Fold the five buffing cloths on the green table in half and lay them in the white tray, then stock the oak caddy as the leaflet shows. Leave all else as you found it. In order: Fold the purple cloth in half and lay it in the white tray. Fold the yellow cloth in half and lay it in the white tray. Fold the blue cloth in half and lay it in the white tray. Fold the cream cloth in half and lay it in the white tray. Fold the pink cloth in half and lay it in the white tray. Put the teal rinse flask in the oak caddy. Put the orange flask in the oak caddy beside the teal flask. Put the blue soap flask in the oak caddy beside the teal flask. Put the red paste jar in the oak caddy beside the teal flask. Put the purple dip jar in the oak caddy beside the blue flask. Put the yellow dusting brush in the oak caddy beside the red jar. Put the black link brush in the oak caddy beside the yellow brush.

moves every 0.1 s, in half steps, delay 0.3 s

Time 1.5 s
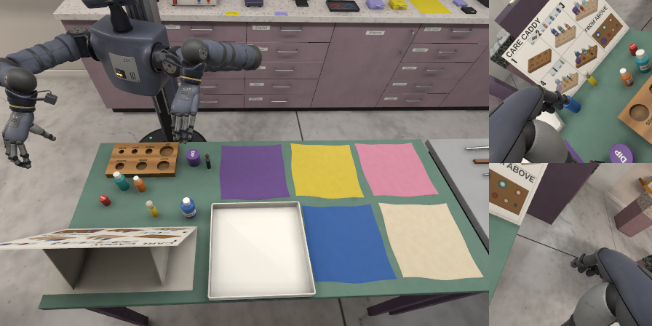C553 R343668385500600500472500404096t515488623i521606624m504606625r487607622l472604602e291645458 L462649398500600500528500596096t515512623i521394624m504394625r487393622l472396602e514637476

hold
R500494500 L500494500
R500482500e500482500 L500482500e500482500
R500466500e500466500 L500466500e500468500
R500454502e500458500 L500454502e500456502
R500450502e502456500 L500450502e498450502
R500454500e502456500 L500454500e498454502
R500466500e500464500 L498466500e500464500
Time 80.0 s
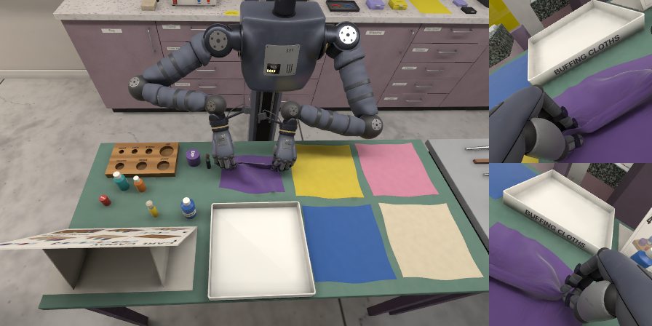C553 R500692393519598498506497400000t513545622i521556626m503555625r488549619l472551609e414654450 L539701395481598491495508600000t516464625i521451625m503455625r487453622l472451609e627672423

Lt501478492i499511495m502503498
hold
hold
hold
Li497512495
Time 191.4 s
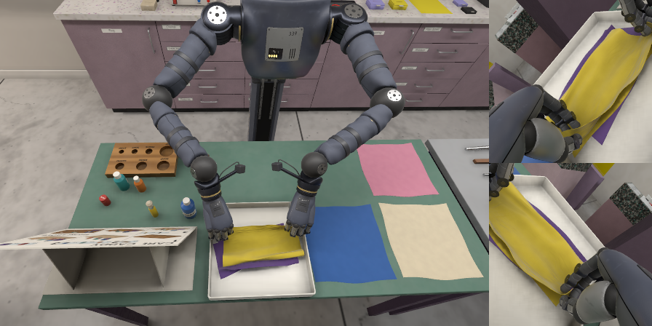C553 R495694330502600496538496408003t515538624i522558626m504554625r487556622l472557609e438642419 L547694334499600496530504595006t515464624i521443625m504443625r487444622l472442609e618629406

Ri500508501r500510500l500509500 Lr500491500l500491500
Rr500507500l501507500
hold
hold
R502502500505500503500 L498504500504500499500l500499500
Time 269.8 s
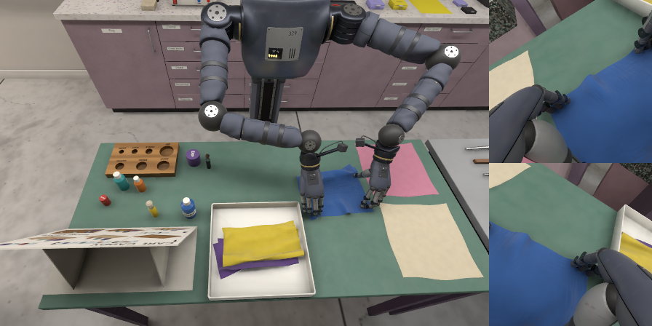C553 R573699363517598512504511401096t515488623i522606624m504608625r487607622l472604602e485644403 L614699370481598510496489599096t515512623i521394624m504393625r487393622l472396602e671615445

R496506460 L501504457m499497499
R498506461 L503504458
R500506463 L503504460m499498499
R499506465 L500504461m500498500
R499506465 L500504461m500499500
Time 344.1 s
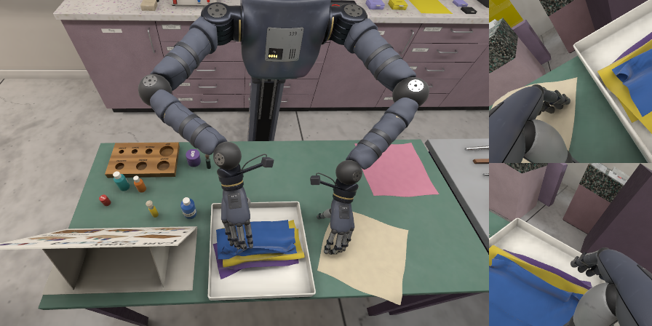C553 R512677327520598495504494400096t515488623i521606624m504607626r487607621l472603603e442624409 L574702331482598495495504600096t515512623i521394624m504393625r487393621l472395602e635623411

L487500501
L494494501m502502501
L498486502m502502501
L500482502m501500500
L502488500m499499499
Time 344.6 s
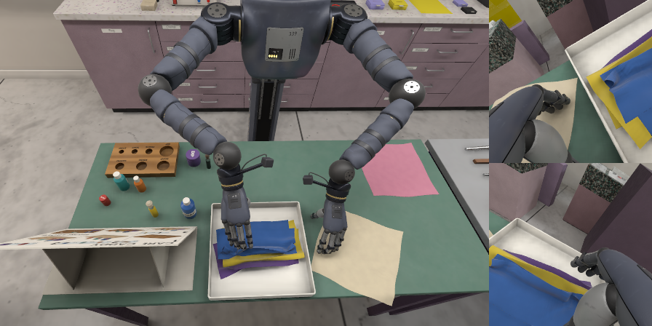C553 R512677326520598495504494400096t515488623i521606624m504607626r487607621l472603603e442624409 L569701331482598496495504600096t515512623i521394624m504394626r487393621l472395602e632624409

hold
hold
hold
hold
hold
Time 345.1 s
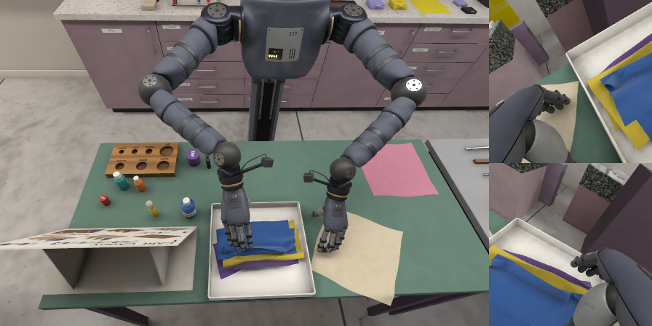C553 R512677326520598495504494400096t515488623i521606624m504607626r487607621l472603603e442624409 L569699331481598496496503600096t515512623i521394624m504394625r487393621l472395602e632622409

R506500501 L504496501
R514502501 L508492500
R529504500 L517488498
R541504499 L523484497500502502500
R551506501 L531484497
R557508500500502500500 L538486496500502500500
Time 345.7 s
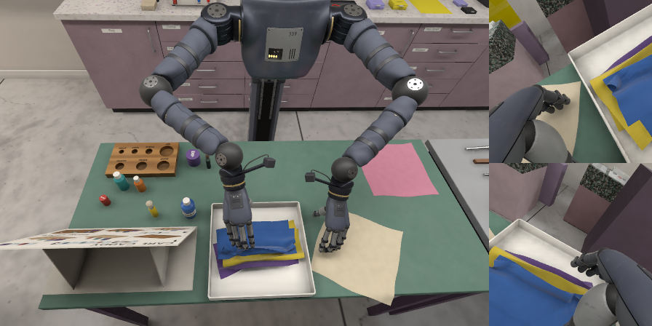C553 R514678326520598495504494400096t515488623i521606624m504607626r487607621l472603603e443625408 L571698331481598496496503600096t515512623i521394624m504394625r487393621l472395602e633621409

R561510501e548502478 L542490497e523484509
R564510500 L546494496e521484509
R567510500500502500500 L550496495
R569512501 L552496495500502500500
R571512501 L555496494
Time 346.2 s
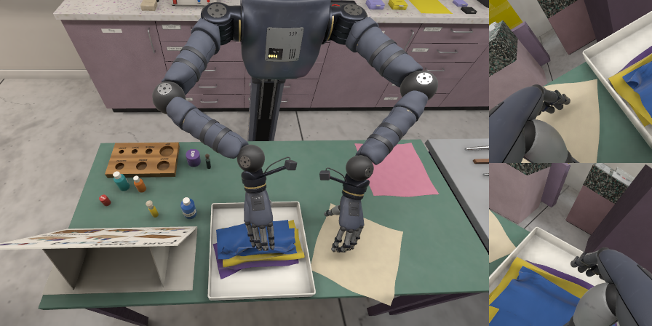C553 R529680326520598495503495400096t515488623i521606624m504607626r487607621l472603603e453626403 L580694330481598496497503600096t515512623i521394624m504394625r487393621l472395602e639618412

R571512501502500500500 L555498494
R567512500502502500500 L554498495500502500500
R566514500e566504490 L552498495
R564516500e563502493 L550498495
R560514499500502500500 L546498496
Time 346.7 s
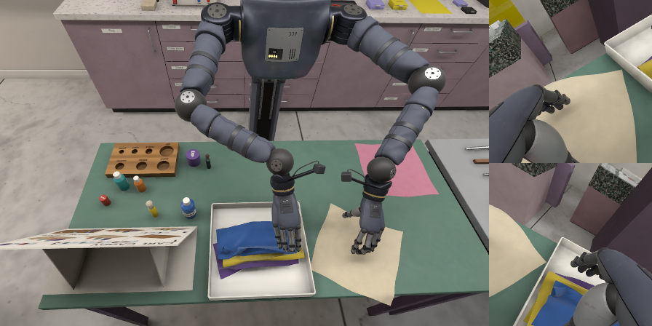C553 R548683326520598497502496400096t515488623i521606624m504607626r487607621l472603603e469629399 L595693328481598496498503600096t515512623i521394624m504394625r487393621l472395602e646617416

R551516501 L542498495500502500500
R545516500 L536500496
R539516500 L531500497e508496508
R535518499500502500500 L525502497e505496505
R531520501 L521504496e503498505
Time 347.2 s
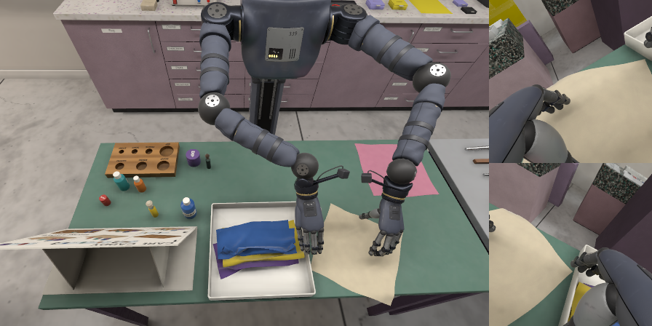C553 R564688326519598497501497400096t515488623i521606624m504607626r487607621l472603603e486631398 L608693327481598496500504600096t515512623i521394624m504394625r487393621l472395602e650616419

R527522500 L519508498
R520520500 L516508500500502500500
R515516499 L513508499
R508512500 L506506499
R506508501 L502504500
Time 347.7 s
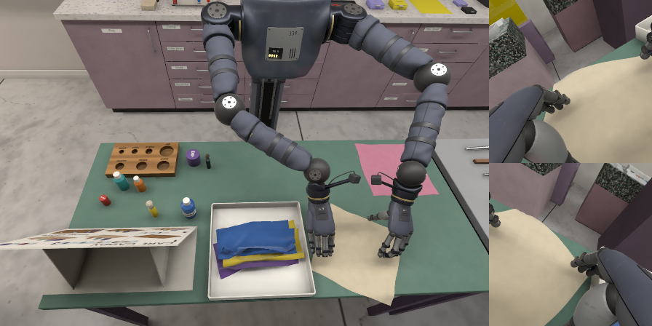C553 R573693326519598497500497400096t515488623i521606624m504607626r487607621l472603603e498633399 L614694326481598497500504600096t515512623i521394624m504394625r487393621l472395602e651616420

hold
hold
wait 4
R500500500
hold
hold
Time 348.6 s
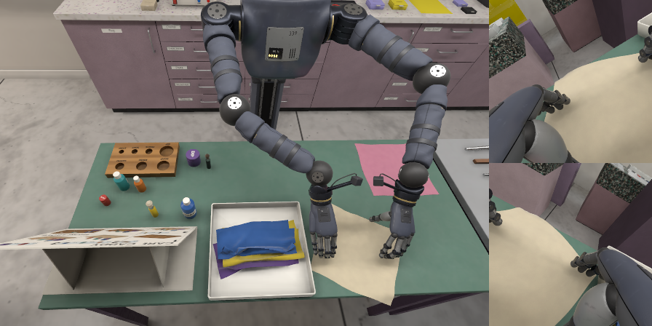C553 R575695326519598497500497400096t515488623i521606624m504607626r487607621l472603603e502634400 L616695326481598497501504600096t515512623i521394624m504394625r487393621l472395602e652617421

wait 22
R504498509500502500500 L505498505500502500500
R512498521 L512498511500504500500
R522498540500504500500 L520496521502510500500
R531496556502506500500 L526496530502514498500
R536494567502508500500e504500501 L535494534500516498500
R538494570502508500500e510500500 L537496537502516500500
R538496568502508500500e518504504 L535496536504516501500
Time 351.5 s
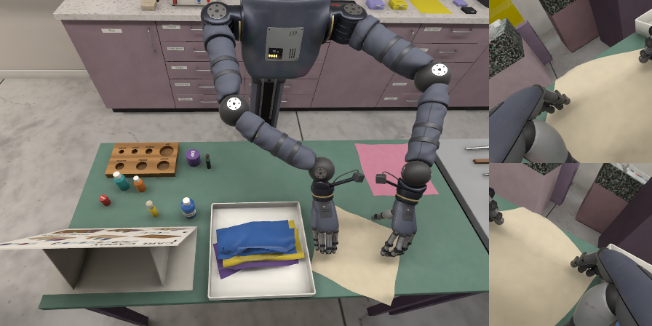C553 R578695331519598496498497400096t515488623i521606624m504607626r487607621l472603603e501635401 L618695328481598498505503600096t515512623i521394624m504394625r487393621l472395602e654617423

R537498565504508501500 L532496534504516499500
R532498558504506501500 L528496531502514498500
R528498551506504499500 L527498528504512499500
R527498547506504499500 L524498524504512499500
R524498542504506499500 L522498519504510499500
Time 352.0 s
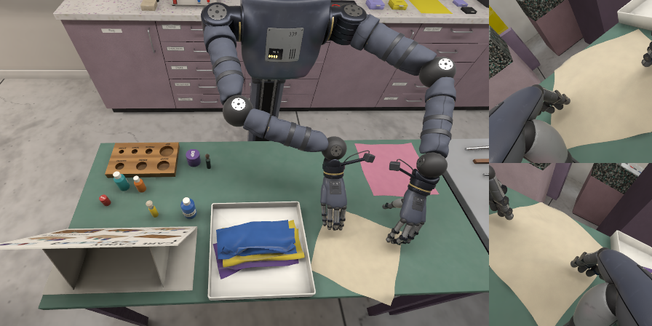C553 R588694349519598497490499401096t515488623i521606624m504607626r487607621l472603603e505636402 L628694338482598503520501598096t515512623i521394624m504394625r487393621l472395602e662618432

R521498537504504499500 L519500518506508499500
R516498530506502499500 L515500516506508499500
R513500523506502499500 L512498513504506499500
R511500517506502499500 L508498508504504499500
R506500511506502501500e508494502 L505500505507502497500
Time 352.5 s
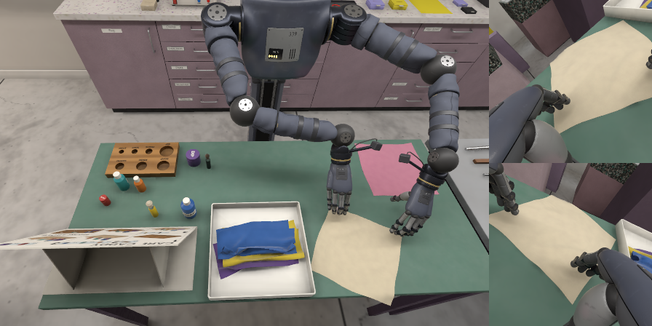C553 R595694362520598500485503401096t515488623i521606624m504607626r487607621l472603603e510638404 L634694345483598509530497595096t515512623i521394624m504394625r487393621l472395602e665619436

R503502507506502499500e506492499 L502502502507502497500
R502508500506500499500e502500502 L500508500507502497500
R500512498506500499500e503504503 L500514500
R498512500 L500514500504500499500
R500510500 L498510500
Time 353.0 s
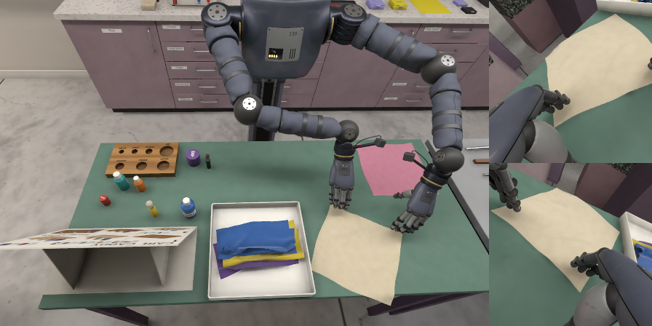C553 R597694366520598505483509402096t515488623i521606624m504607626r487607621l472603603e512638405 L637694347485598514533491594096t515512623i521394624m504394625r487393621l472395602e665619436

R500512500 L498510500
R500514500 L500514500
R500516500 L500516500
R498514502 L500514502
R495508503502498500500 L497508505500498500500
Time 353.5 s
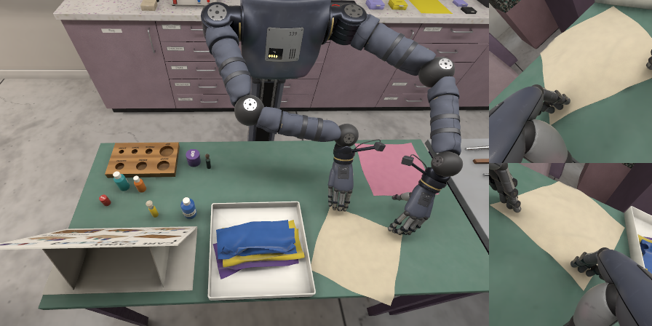C553 R597697366520598508483512402096t515488623i521606624m504607626r487607621l472603603e513639405 L636697347486597518534488593096t515512623i521394624m504394625r487393621l472395602e664620434

R490506506 L493506513
R488506510502498498500 L492504519502496498500e510486510
R485506511m499497500 L491504523502496498500m501502501e512484511
R483504513502498500500m498496501 L489504524502496500500
R482504517m497495501 L488504528502494500500m501504502
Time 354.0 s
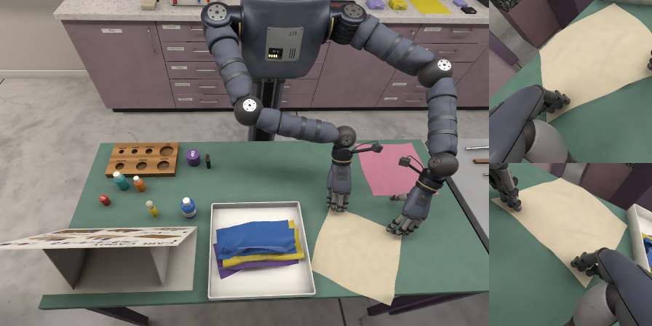C553 R597699367520598508485512402096t515488623i521606624m505608625r487607621l472603603e512640406 L636699348486598516532489594096t515512623i521394624m503392624r487393621l472395602e664621435

R482504517502498500500m497495501 L487504530502494500500m501505502
R480504516502496500500m497495501 L485504532502494500500m501506502
R478504518m497495501 L484504533504492499500m501506501
R478504518504498501500 L484504535504492499500m501506501
R478504518504496501500 L482504537504494501500m501506501
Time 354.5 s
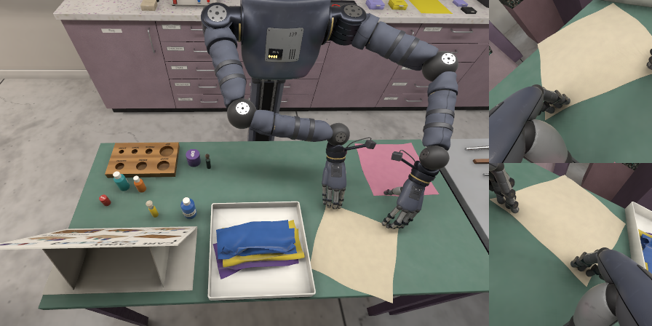C553 R593699370520598508487511401096t515488623i521606624m505608625r487607621l472603603e507642404 L633699354485598515527489596096t515512623i521394624m504391625r487393621l472395602e668618440

R478504518502496500500m498495501 L482504537502492500500m500506501
R477506520502496500500e474500496 L482506537502492500500
R477504520502496500500 L481504539504492501500
R475504519504496501500 L479504538504492499500
R477504520504496501500 L479504538502492498500
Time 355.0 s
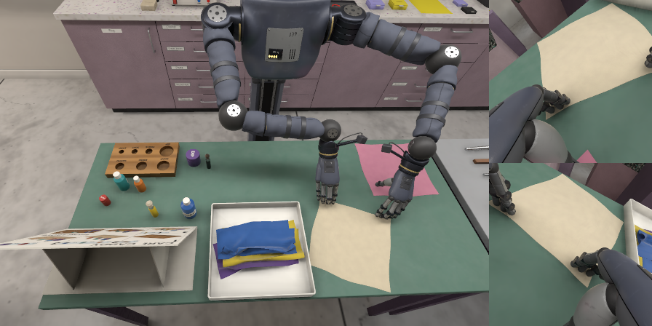C553 R588699374520598509491511401096t515488623i521606624m504607625r487607621l472603603e500643403 L629699362484598514520489597096t515512623i521394624m505394625r487393621l472395602e671615445

R476506517502496500500 L479504538502492500500
R476506517502496500500 L482504537504490501500
R478504518m498497501 L480504535504492501500m500503501
R478504518504498501500 L480504535502492500500
R478506518504496501500 L480506535502492500500
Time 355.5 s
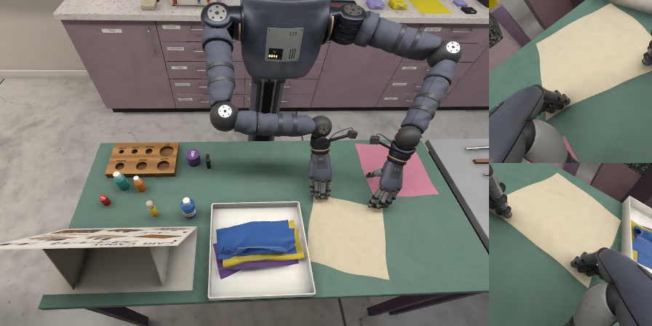C553 R582699379520598510496511401096t515488623i521606624m504606625r487607621l472603603e493643403 L624699372483598513512489599096t515512623i521394624m504395625r487393621l472395602e674614451

R478506516502496500500 L480504535504492501500e503496507
R478506516502498500500 L481504533504492501500e503498507
R481506514504498501500 L481506531504494501500
R483504513504498501500 L481506529504494499500
R483506513504498501500 L484506527502494498500
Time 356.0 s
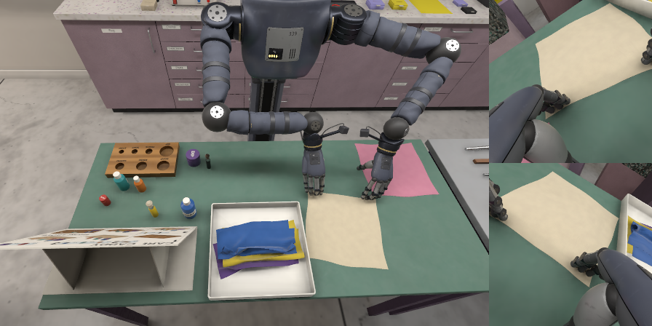C553 R577699383519598511500511401096t516488623i521606624m504607625r487607621l472603603e487644403 L619699380482598511504489599096t515512623i521394624m504393625r487393621l472395602e675615455

R485506511504498501500 L487506524502494500500
R485506511m498495501e488496499 L487504522504496501500
R488506510502498500500 L487504520504496501500m500506500
R488504508 L490504516504496501500
R490498506 L494498511
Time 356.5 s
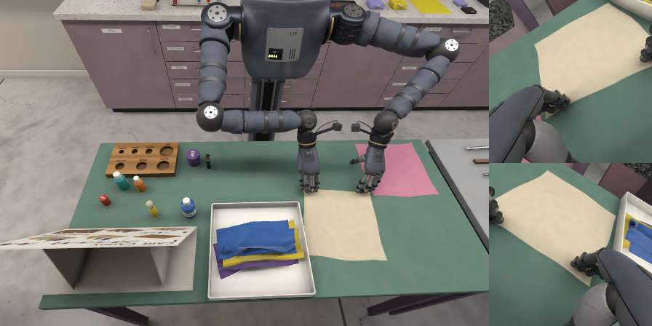C553 R573699386519598511503511401096t516488623i521606624m504607625r487607621l472603603e482644403 L615699386481598510498490599096t515512623i521394624m504393625r487393621l472395602e676616457

R495490503m498495501 L497490505m500504501
R498484500 L500482502500500500500m500501501
R500480500498500502500m501502500 L500480502496500499500m500497500
R500488502m502504499 L500488502m500496500
hold
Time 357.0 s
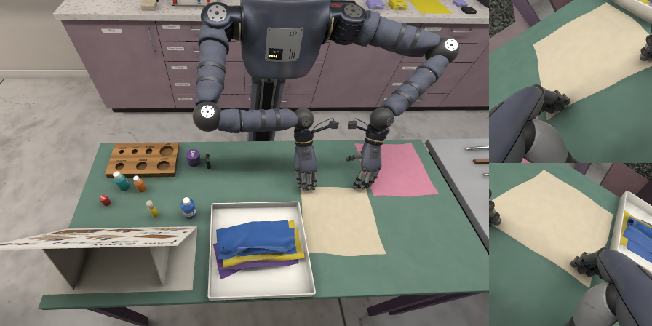C553 R571698388519598512504511401096t515488623i521606624m502603626r487607621l472603603e480643403 L613699390481598511496488599096t515512623i521394624m504398625r487393621l472395602e676616458

R500500500
hold
hold
R499498496 L499498496500500502500
R500496490498500500500 L501496488498500502500
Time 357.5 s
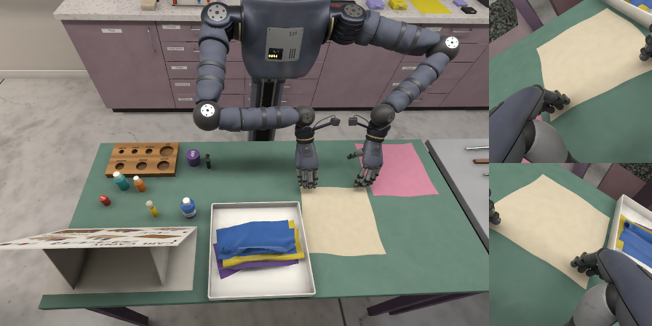C553 R571696388518598511504510401096t516488623i521606624m504606625r487607621l472603603e480642402 L613696390481598509496490599096t515512623i521394624m504394626r487393621l472395602e677615459

R501494478496500499500 L501492478496500501500
R501492467494500499500 L501490467494500501500
R502492455492500498500e499486494 L499492457494500501500
R501494447492500498500e502484492 L501494449492500498500
R502496443492500498500e503488495 L502496443492500498500
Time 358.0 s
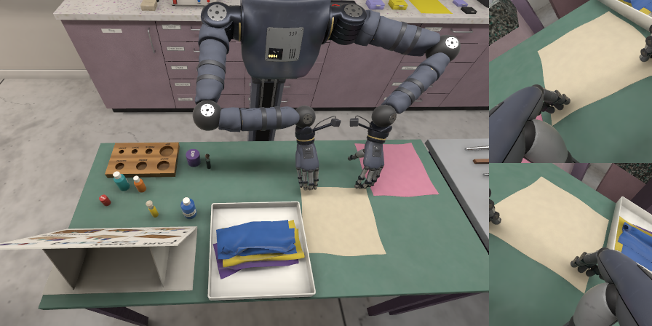C553 R572695385518598510504509401096t516488623i521606624m504606625r487607621l472603603e480642402 L613695387480598508496491600096t515512623i521394624m504394626r487393621l472395602e677615459

R503498439492500498500 L502496437494500501500
R502496435494500501500 L502496435494500501500
R502496435494500501500 L502498435494500499500e482500461
R503498437494500499500 L502498437494500499500e480500461
R503500439494500499500 L503498439494500499500e479502463
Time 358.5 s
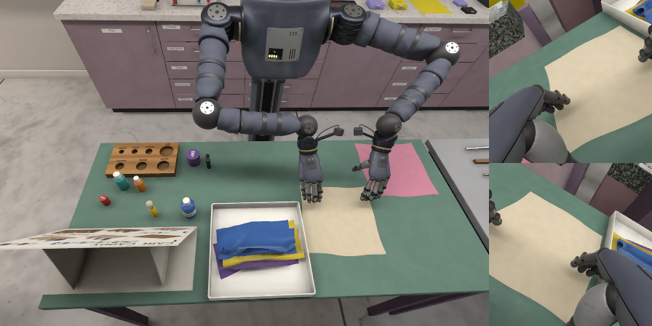C553 R572694370519598503505502400096t516488623i521606624m504606625r487607621l472603603e481638400 L613693372481598502496497600096t515512623i521394624m504394626r487393621l472395602e674616451

R502500445 L502498445e483498468
R502500451 L502500451496498501500e482498469
R501502457498502500500 L503504458e483502474
R500506463 L502508464e483504476
R501510469498500500500 L501508469e484508480
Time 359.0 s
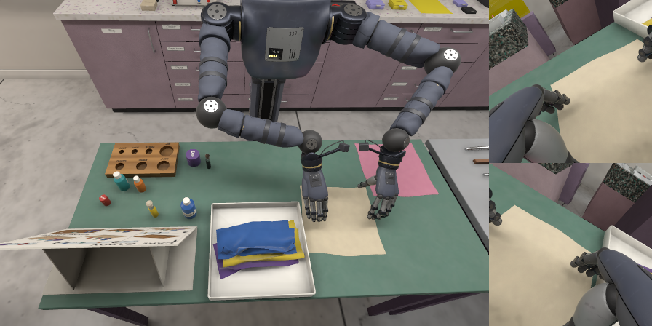C553 R573694353519598499505498400096t516488623i521606624m504606625r487607621l472603603e484636399 L614693355481598498496502600096t515512623i521394624m504394626r487393621l472395602e668616440

R501510476 L501508476e485508482
R501508486 L501508484
R500506492 L500506492
L498502498
hold
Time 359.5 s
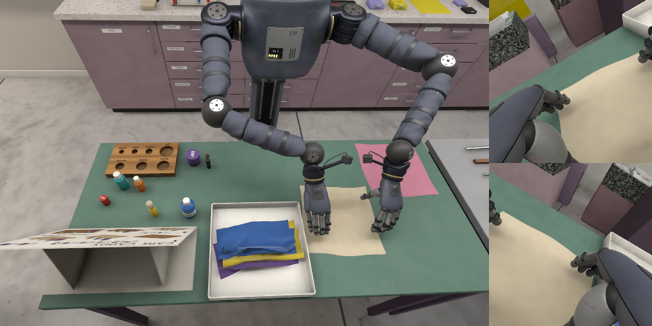C553 R574695343519598498504497400096t516488623i521606624m504606625r487607621l472603603e489636399 L614695345481598496496503600096t515512623i521394624m504394626r487393621l472395602e664617434

hold
hold
hold
L500500500
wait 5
R498506502500504500500 L498506498500504500500
R495512503500506500500 L497514493500508500500
R495518503500508500500 L496518491500508498500
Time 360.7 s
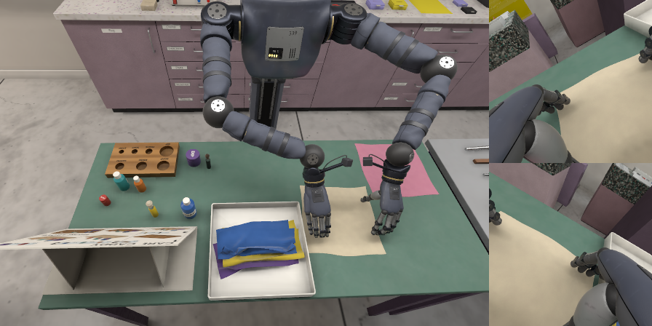C553 R574696342519598498504497400096t516488623i521606624m504606625r487607621l472603603e489636400 L614696344481598496495503600096t515512623i521394624m504394626r487393621l472395602e663618433

R495518503500508500500 L496520491500506500500
R497518503 L497518495500504500500
R500514502 L498516500
R502510500 L500510502
R502508500t499503501i500497501m500496500r500496500l500498501 L500508500t500497501i500504501m500503500r500504500l500503502
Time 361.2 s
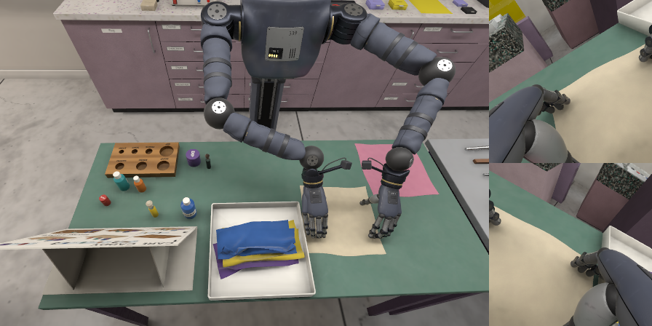C553 R572700343519598497499497400096t516488623i521606624m504606625r487607621l472603603e490638400 L613699342481598497501503600096t515512623i521394624m504394626r487393621l472395602e661619431

Lt500492502i500507502m500502500r500508500l500506503
Rt500506501i500494501m500495500r500496500l500497501 L500506500500500500500t500478505i500514504m500506501l500506503
Rt500508502i500495501m500498500r500494500l500498501 Lt501462503i499520503m500511501r500505500
Rt500521504i499490502m500495501l499499501 Lt501458502i499521501m500514501r500504500l500503502
Rt501536502i499483502m500490501r500495500l499499500 Lt501461499i500516499l500502501
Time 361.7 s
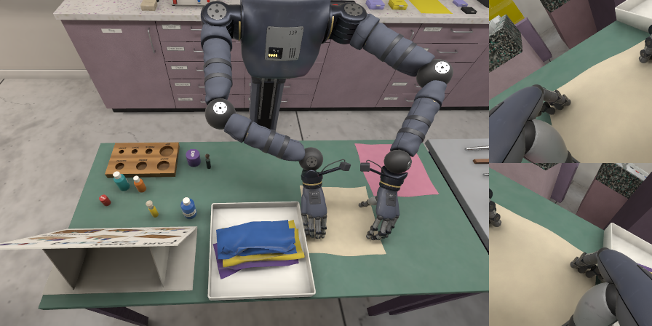C553 R573701343519598496498496400096t515489623i521604625m504605625r487603622l473600604e490639401 L613701342481598497502504600096t515511623i521398625m504394625r487397621l472398604e660620430

R499506496t502545499i499479502m500488501 Lt501467498i500508498m500507500r500503500l500503502
Rt502539496i500484500m500490500r500498500 L502512492t499514496i501485497m500500499r500504500l500504502
R496510491498502502500t501525495i500491499m500494500r500496500l500498501 Lt498524495i501484498m500500499r500504500l500502501
Rt498481499i501504498m500490500r500487500l500490503 Lt498528494
Rt498481501i501499498m500485500r500481500l500484503 L502508502498500500500t498516498i500497500r500505500l500503501
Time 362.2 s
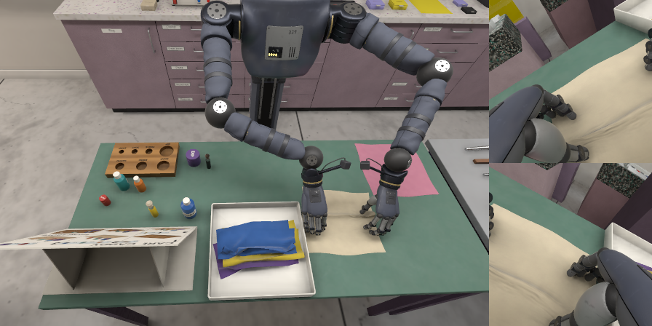C553 R573701344520598497499497400060t516514627i520584628m504595626r487596622l472596606e490639401 L613701344481598497502503600046t516478627i520425627m504409626r487404621l472405607e660620430

R498506502500500500500t498476501i501507499m499492500r500493500l500493502 Lt499497501i500503500m500501500r500507500l500506501
Ri500503499m499493499r500498500l500497501 Lt501478501i500509500m500505500
Rt499483500i500508500m499502500r500506500l500502501 Lt502464498i500516500m500509500
R498506502500500500500t499487500i500502500m500503500r500501500l500501500 L500506498498500500500t502461495i499516499m500509499r500502500
Rt499488499m500504500r500501500 Lt502466493i499516498m500511499r500506500l500506500
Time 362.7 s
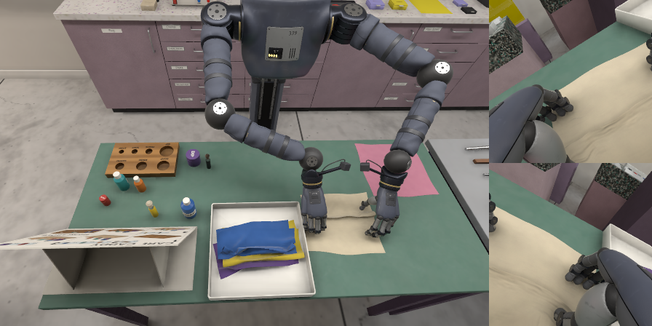C553 R573701343519598495498495400044t516520624i521578625m504580626r488580622l473583609e490639401 L613701342481598496502504600076t515500623i521410626m504409625r487411621l472410609e661620430

Rt499497500i500496500m501500500r500497500l500498499 L500506500498500502500t499516502i500495500m499504501r500505500l500504500
Rt499506500i500498500m500497500r500493500l500494500 L502504502t498525504l500503500
R499506504498500500500t500519498i499492499m500494499 L501504504500500500500t498521504i501493501m499504501r500505500l500503500
R500506502t502533493i499486498m500491498l499496500 Lt499510501r500503500
Rt503537490i499482497m500490498r500497500l499496500 L502506502500500500500t499503501i500504500m500505500r500504500l500505500
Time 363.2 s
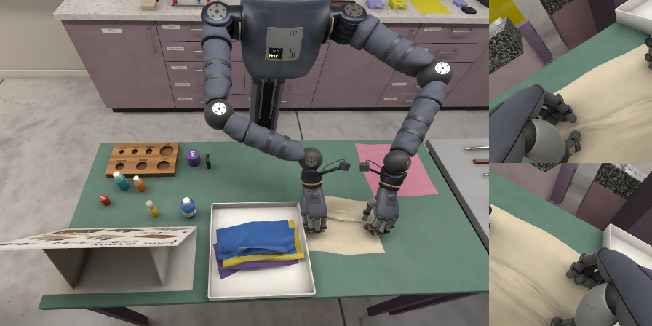C553 R572701343519598495498495400057t516510624i521583625m504582625r487583622l473585609e490639401 L613701342481598495502505600023t517463621i520430625m504420624r487418621l472417609e661621431

R500504498498500502500t501520495i500488498m500491499r500493500l499493500 L502506502498500500500t500498500m501501499r500506500l500506500
Rt500503501i500494500m500493500r500491500l499491500 Lt500489498i500506499m501502499
R500502500498500500500t497475508i501508503m500503502r500497500l499498500 Lt501476494i500512497m500506498r500505500l500504500
Rt498478507i501506503m500502502r500496500l499498500 L500506498498500500500t503466488i499517496m500509498
R498502500498502500500 L500504498t502473490i499514497m500509498r500503500l500503500
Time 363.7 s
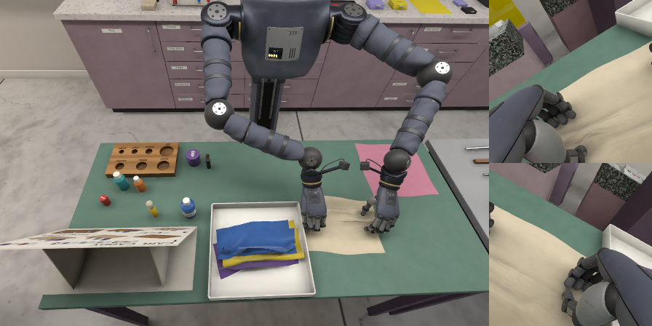C553 R572701343519598493498493400005t518547616i520564623m504569623r488575622l473576609e490640401 L613701342480598494502507600040t516479624i521424626m504425625r487424621l472423609e661621432

L500502502498500500500t501486495i500510498m500508499r500504501l500505500
Rt499493501r500500499 L500502502t500498501i500506499r500506501l500506500
Rt499492501r500501500l499500499 Lt499505504i500504500m500502501r500507500l501506500
Rt499491502 Lt498508504i500502500r500508499l501505500
R498504502500500500500t499494501i500498499r500497500l499497500 Lt499508504m500500501l500504500
